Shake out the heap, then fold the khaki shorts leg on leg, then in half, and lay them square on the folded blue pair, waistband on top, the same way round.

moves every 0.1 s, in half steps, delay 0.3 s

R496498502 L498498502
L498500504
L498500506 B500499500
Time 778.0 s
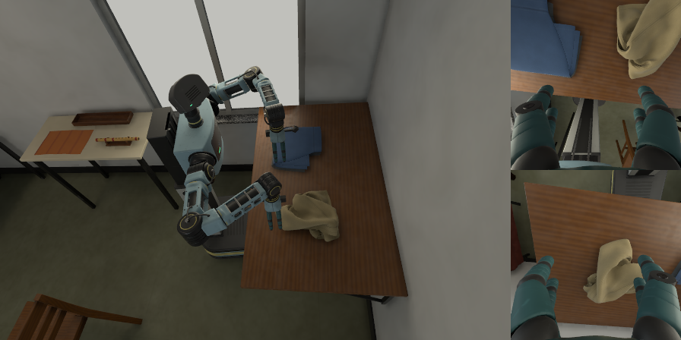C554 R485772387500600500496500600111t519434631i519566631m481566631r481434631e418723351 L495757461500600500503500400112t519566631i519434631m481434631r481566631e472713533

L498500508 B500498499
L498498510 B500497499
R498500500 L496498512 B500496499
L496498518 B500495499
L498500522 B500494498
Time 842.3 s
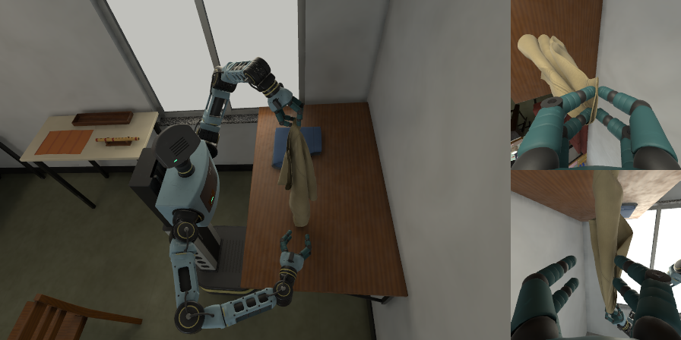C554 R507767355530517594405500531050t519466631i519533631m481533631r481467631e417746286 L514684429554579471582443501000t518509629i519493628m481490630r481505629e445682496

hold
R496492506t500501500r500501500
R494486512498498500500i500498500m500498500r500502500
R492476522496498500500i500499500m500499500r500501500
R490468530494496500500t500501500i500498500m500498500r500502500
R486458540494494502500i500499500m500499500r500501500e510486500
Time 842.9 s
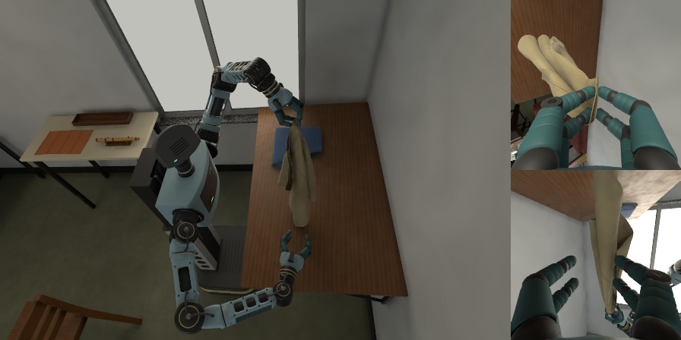C554 R507767356530517594405500531050t519466631i519533631m481533631r481467631e417746285 L514684429554579471582443501000t518509629i519493628m481490630r481505629e445682496

R484452548492494502500t500501500i500498500m500498500r500502500e510482500
R484450554492494502500i500501500m500501500r500501500
R486450556492494502500t500501500i500498500m500498500r500502500
R488454558492492502500i500500499m500501500r500499500
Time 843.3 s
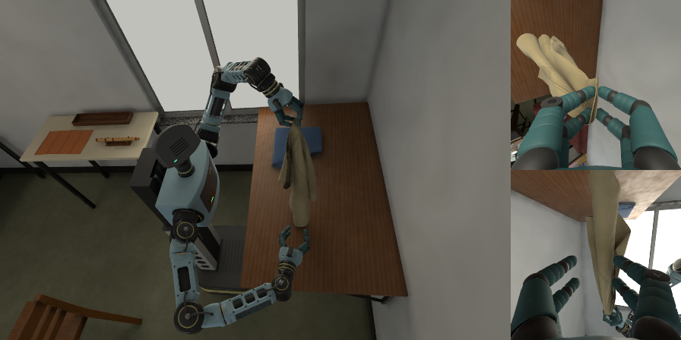C554 R506762360528520594404500528047t519468631i519532631m481531631r481468631e418744285 L514684429555579471582443501000t518509629i519493628m481490630r481505629e445682496

R488458560492492502500i500500499m500501500r500499500
R490462562492492502500i500501500m500501500r500499500
R490466566494494502500
R492468566494494500500
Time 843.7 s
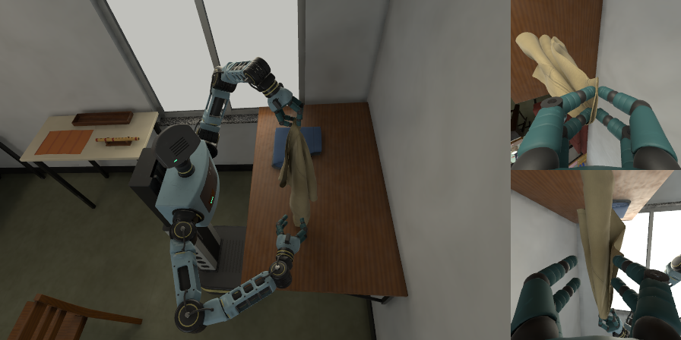C554 R504754369524525594403500525046t519468631i519531631m481531631r481469631e421742286 L514684429555579471582443501000t518509629i519493628m481490630r481505629e445682496

R494472568494494500500
R494474570494494500500
R494478570494496502500
R494482566494496502500
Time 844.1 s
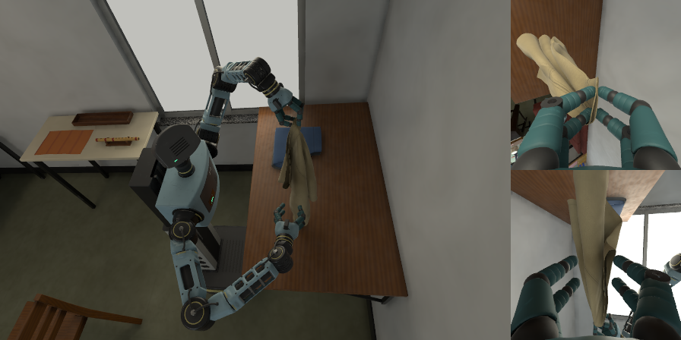C554 R502749379520529594402500521047t519468631i519532631m481532631r481469631e427741288 L514684429555579471582443501000t518509629i519493628m481490630r481505629e445682496

R494486558494496500500
R496490548
R496492536496498500500
R496494522
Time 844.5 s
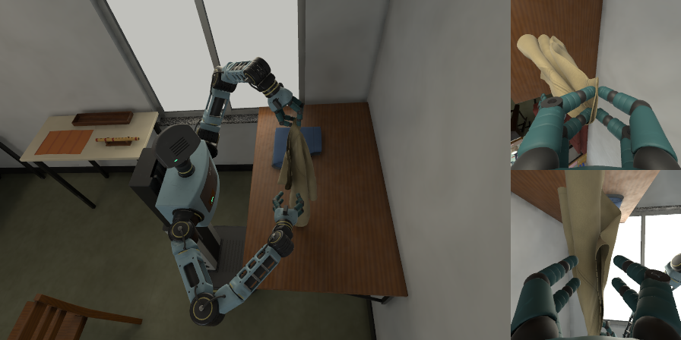C554 R502746390517532593402500518047t519468631i519532631m481532631r481469631e434739291 L514684429555579471582443501000t518509629i519493628m481490630r481505629e445682496

hold
hold
hold
hold
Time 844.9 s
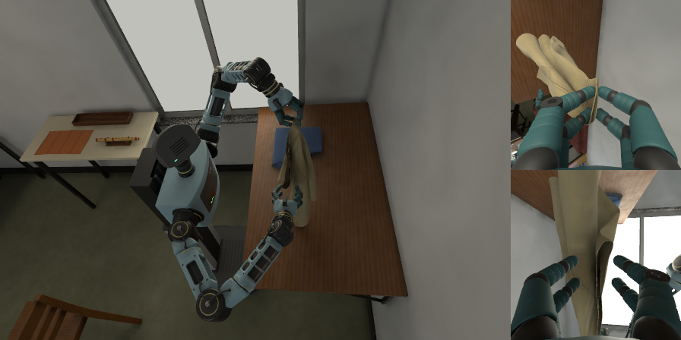C554 R502745395516534593401500517047t519468631i519532631m481532631r481469631e438738293 L514684430555579471582443501000t518509629i519493628m481490630r481505629e445682496

hold
hold
hold
hold
